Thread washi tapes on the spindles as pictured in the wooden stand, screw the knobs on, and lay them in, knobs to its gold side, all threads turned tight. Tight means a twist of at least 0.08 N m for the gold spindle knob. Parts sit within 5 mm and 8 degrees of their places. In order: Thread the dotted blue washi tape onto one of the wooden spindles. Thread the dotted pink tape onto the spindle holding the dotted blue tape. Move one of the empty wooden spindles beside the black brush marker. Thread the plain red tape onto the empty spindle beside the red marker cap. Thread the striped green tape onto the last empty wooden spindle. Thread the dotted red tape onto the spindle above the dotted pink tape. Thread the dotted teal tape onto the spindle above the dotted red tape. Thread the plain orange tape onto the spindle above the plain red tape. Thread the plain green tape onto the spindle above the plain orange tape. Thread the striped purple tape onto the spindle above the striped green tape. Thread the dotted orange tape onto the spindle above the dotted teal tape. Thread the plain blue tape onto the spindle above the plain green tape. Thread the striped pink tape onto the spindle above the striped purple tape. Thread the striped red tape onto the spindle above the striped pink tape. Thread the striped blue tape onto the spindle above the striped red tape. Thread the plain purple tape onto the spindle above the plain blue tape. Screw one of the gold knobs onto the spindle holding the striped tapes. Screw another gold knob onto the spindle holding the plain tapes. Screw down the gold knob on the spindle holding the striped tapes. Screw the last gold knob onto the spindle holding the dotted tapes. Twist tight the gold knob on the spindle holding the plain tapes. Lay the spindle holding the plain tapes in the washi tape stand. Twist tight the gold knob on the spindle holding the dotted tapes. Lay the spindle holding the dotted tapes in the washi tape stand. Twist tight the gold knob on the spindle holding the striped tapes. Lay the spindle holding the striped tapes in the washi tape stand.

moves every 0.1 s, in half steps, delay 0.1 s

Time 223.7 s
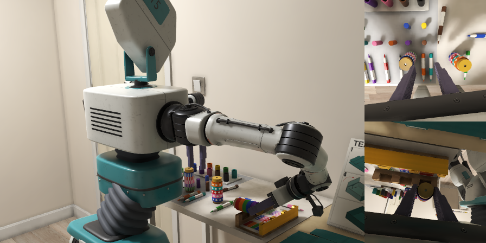C511 R557636560445559560426500433041e563556464 L513623637500600500576500435049e451548679

R500498500
R499488498498500497500
R497478499494498494500
R495476503489492488500
R492480507480488482500
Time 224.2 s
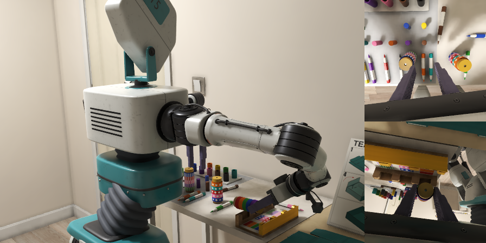C511 R556633560447563557427500432041e562556462 L513623637500600500576500435049e451548679

R490486510478488478500
R487488514480488477500
R486490515480486477500
R488492516479488475500
R488494516479488475500
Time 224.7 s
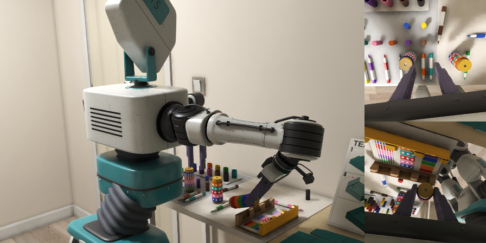C511 R553629563456581538435501424041e567554467 L513623637500600500576500435049e451548679

R487492517481488476500
R487492517481488476500
R488494519480488474500
R488494519482488473500
R489492518484488472500
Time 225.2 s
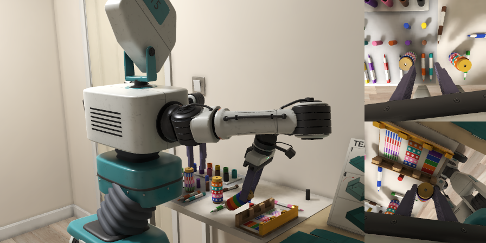C511 R550628568475596516445500417041e577546485 L513623637500600500576500435049e451548679

R489492518484488472500
R488494519484488472500
R489492520487488473500
R489490520487486473500
R489492518486486471500
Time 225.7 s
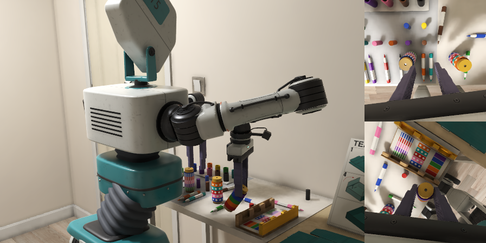C511 R547626574505600498456501410041e581533518 L513623637500600500576500435049e451548679

R489492520487488470500
R490492522487488470500
R490492522487488470500
R490492522489488469500
R490494522492486470500
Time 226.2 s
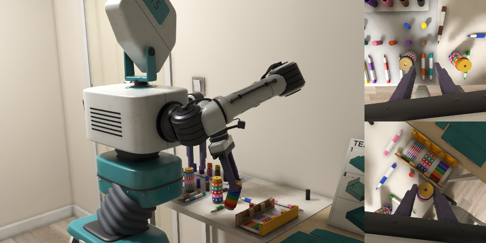C511 R544623580534593488468500405041e572527548 L513623637500600500576500435049e451548679

R491502521493488472500
R493514516492490475500
R496530509495494484500
R499538503
R500524500
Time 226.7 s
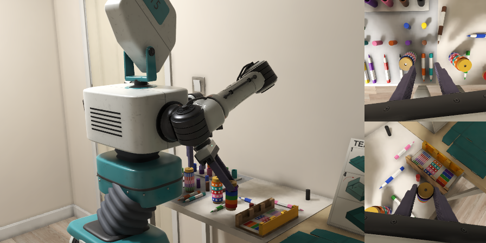C511 R542626584555583487476500403041e561529565 L513623637500600500576500435049e451548679

hold
R500500500
hold
R500502500
R498508501498500497500
R498512501496500493500
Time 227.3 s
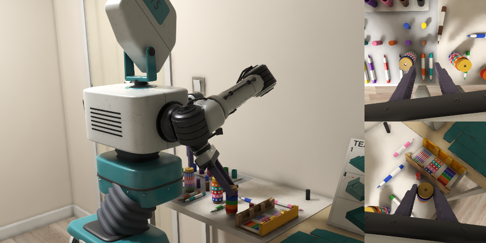C511 R542630584555583487476500403041e561532567 L513623637500600500576500435049e451548679

R497514499 L500500500
R499512498499500498515
R500506500
hold
hold
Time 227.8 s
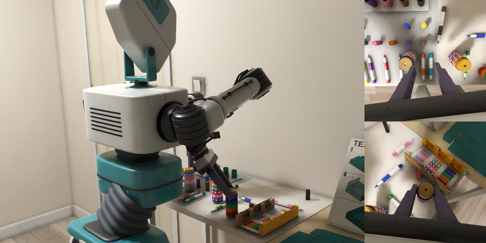C511 R542633584557581485476499403041e559534570 L513623637500600500576500435049e451548679

hold
hold
R500504500
R502518499
R502534499501500502500
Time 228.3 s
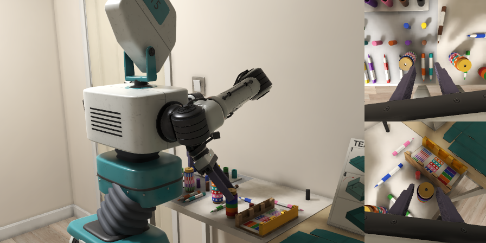C511 R542634584557581485476499403056e559536570 L513623637500600500576500435049e451548679

R502540499
R500538500501500502500
R500524500
R500508500501498502500
hold
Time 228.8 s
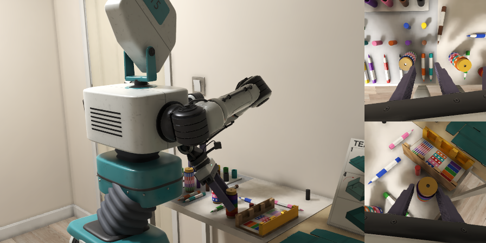C511 R542643584556582486476500403056e559541572 L513623637500600500576500435049e451548679

hold
R500498500500502500480
R500494500501502502500
R500482500
R499470498501502506500
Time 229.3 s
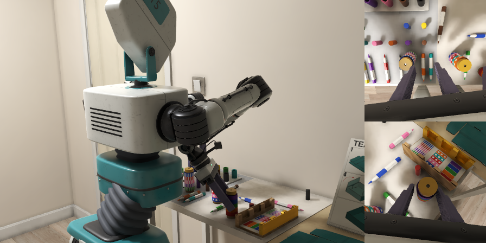C511 R542642584555582486476500403056e560540571 L513623637500600500576500435049e451548679

R498470497505506516500
R499474494508510525500
R499476491509512532494
R502478487509514532500
R506484483511514531500
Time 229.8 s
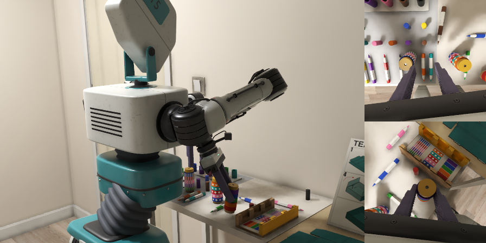C511 R542634582538592488469500405041e570534556 L513623637500600500576500435049e451548679

R510488481513512530500
R510492481513512530500e536504387
R510492481514512531500e525512384
R511494480514514531500e517520382
R510496478513514530500
